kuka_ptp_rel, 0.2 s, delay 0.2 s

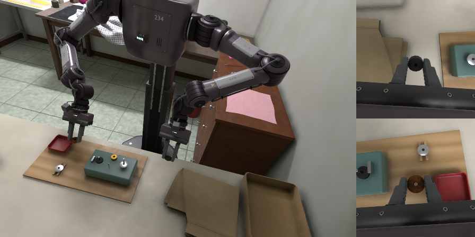R joints 9 48 -42 113 -27 -55 -102, 476 -175 112, 55 6 -83, 10 -99 0, 31. L joints 82 68 -108 126 -48 -43 132, 458 241 194, 53 3 -85, -1 -100 -4, 27. Torso joints 859. Camera 937 317 840, -73 -11 -67, -30 94 17

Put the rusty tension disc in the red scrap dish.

R: PTP_REL {A1 -1.75, A2 2.32, A3 -0.09, A4 -2.74, A5 3.87, A6 2.64, A7 1.16}
R: GRIP(26.0)
L: GRIP(15.2)
